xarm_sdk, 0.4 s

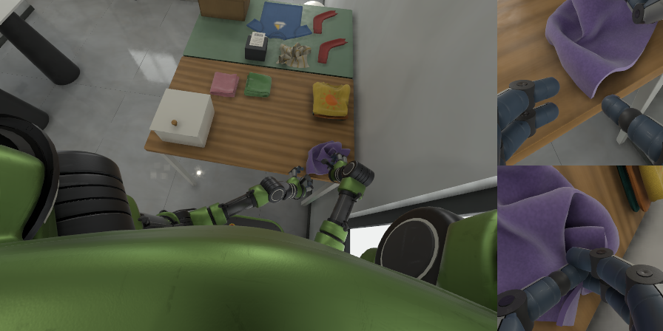R 490 -327 57, 80 -12 -59, 52 -36 78, 0, tips 0 -2 143, 12 -2 144, -12 5 147. L 393 -196 43, 73 -40 -56, -57 -81 -17, 34, tips 0 26 145, 12 -25 147, -12 -25 147. Base. Camera 87 7 871, 35 5 -93, 15 -99 0
right.set_servo_cartesian([490.2, -327.0, 57.0, 127.1, -13.1, 71.8])
right.set_gripper_position(0)
right.move_thumb(0.0, -1.9, 143.1)
right.move_index(11.5, -2.1, 143.7)
right.move_middle(-11.5, 5.4, 147.0)
left.set_servo_cartesian([392.6, -196.0, 43.1, -162.8, -54.3, -49.3])
left.set_gripper_position(230)
left.move_thumb(0.0, 26.4, 145.3)
left.move_index(11.5, -24.9, 146.5)
left.move_middle(-11.5, -24.7, 146.6)
base.move(0.0, 0.0, 0.0)

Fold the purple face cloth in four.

right.set_servo_cartesian([490.0, -327.1, 57.2, 127.1, -13.1, 71.8])
right.move_thumb(0.0, 24.3, 124.8)
right.move_index(11.5, -19.8, 132.8)
right.move_middle(-11.5, -21.0, 131.9)
left.set_servo_cartesian([411.8, -206.9, 25.2, -162.2, -56.4, -48.9])
left.set_gripper_position(231)
left.move_thumb(0.0, 26.5, 145.2)
left.move_index(11.5, -25.0, 146.5)
left.move_middle(-11.5, -24.8, 146.5)
base.move(-0.1, 0.0, 0.0)
